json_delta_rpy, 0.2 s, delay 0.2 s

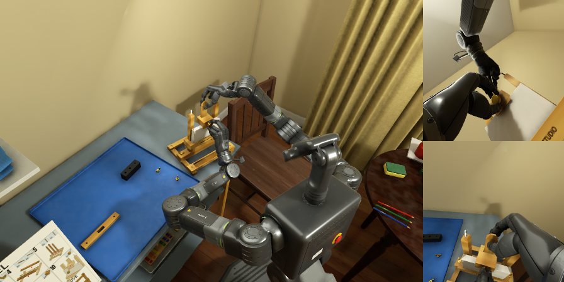R 653 2 298, 14 47 -87, 99 -2 15, 4, tips 14 36 124, 22 55 126, 8 56 125, -11 42 56, -22 42 51. L 597 -1 219, 100 7 0, -2 34 -94, 16, tips 15 -30 125, 24 -62 126, 6 -62 126, -10 -40 59, -21 -40 54. Base. Camera -172 621 1137, 54 -44 -72, -58 -81 7

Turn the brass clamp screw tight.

{"right": {"position": {"x": -0.1, "y": 0.3, "z": 0.1}, "grip": 0.00}, "left": {"position": {"x": 0.2, "y": 0.8, "z": 0.0}, "rotation": {"roll": 20.4, "pitch": 1.5, "yaw": 0.4}, "grip": 0.01, "ring": {"ring_x": -1.0, "ring_y": -0.8, "ring_z": -0.4}, "little": {"little_x": -0.3, "little_y": -0.9, "little_z": -1.8}}}
